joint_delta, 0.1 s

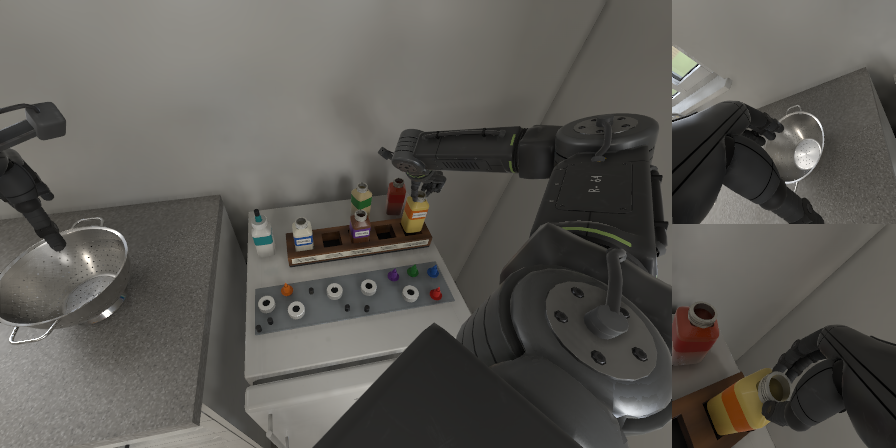R joints 94 85 -118 92 52 -76 112, 404 -608 175, 0 0 -100, -4 -100 0, 24, tips 12 21 104, 20 58 105, 5 58 105, -8 36 47, -19 35 43. L joints 135 23 -116 107 -90 66 -98, 510 31 447, 0 0 -100, -100 0 0, 81, tips 13 10 103, 18 -89 104, 3 -90 105, -11 -90 102, -24 -88 86. Torso joints 872. Base. Head -42 47. Camera 113 -56 692, 51 -45 -73, -67 -75 0

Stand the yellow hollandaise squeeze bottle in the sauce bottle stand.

R492496496496497515499486t501517495i499492498m500492497r500500500l500500500 B500500500 E500499
